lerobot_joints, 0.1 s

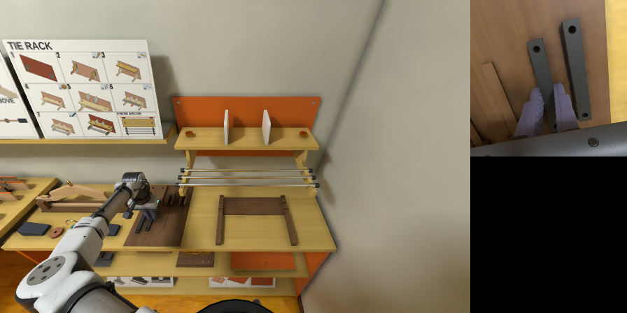R joints -74 78 100 70 -82 -76 2, 720 368 15, 0 -1 -100, 1 100 -1, 15. Torso joints 684. Base. Head 0 39. Camera 256 0 731, 78 0 -63, 0 -100 0
{"j1.pos": -73.7, "j2.pos": 78.0, "j3.pos": 100.3, "j4.pos": 70.4, "j5.pos": -82.3, "j6.pos": -76.4, "j7.pos": 1.7, "grip.pos": 14, "t1.pos": 683.9, "forward.pos": 0.0, "left.pos": 0.0, "turn_left.pos": 0.0, "pan.pos": 0.0, "tilt.pos": 39.1}

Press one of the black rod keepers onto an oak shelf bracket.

{"j1.pos": -74.7, "j2.pos": 80.3, "j3.pos": 99.7, "j4.pos": 72.9, "j5.pos": -83.8, "j6.pos": -77.9, "j7.pos": 0.7, "grip.pos": 0, "t1.pos": 684.5, "forward.pos": 0.0, "left.pos": 0.0, "turn_left.pos": 0.0, "pan.pos": 0.0, "tilt.pos": 39.1}
